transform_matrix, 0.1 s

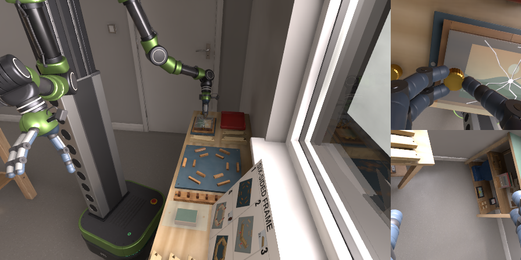R 347 -473 362, 53 -50 -68, 8 -77 63, 126, tips 0 -75 146, 12 74 147, -12 74 147. L 385 478 56, -1 0 -100, 38 -93 0, 14, tips 0 16 144, 12 -16 146, -12 -14 145. Base. Camera 835 -690 722, -34 77 -53, 91 41 0
right matrix: 0.843 0.080 0.531 0.347 0.391 -0.771 -0.503 -0.473 0.369 0.632 -0.682 0.362; gripper: 0.126; thumb: 0.000 -0.075 0.146; index: 0.012 0.074 0.147; middle: -0.012 0.074 0.147
left matrix: 0.926 0.378 -0.014 0.385 0.378 -0.926 -0.001 0.478 -0.014 -0.004 -1.000 0.056; gripper: 0.014; thumb: 0.000 0.016 0.144; index: 0.012 -0.016 0.146; middle: -0.012 -0.014 0.145
base: 0.000 0.000 0.000

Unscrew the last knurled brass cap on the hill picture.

left matrix: 0.571 0.821 -0.006 0.388 0.821 -0.571 -0.003 0.480 -0.006 -0.003 -1.000 0.057; gripper: 0.000; thumb: 0.000 -0.011 0.130; index: 0.012 0.007 0.136; middle: -0.012 0.005 0.137
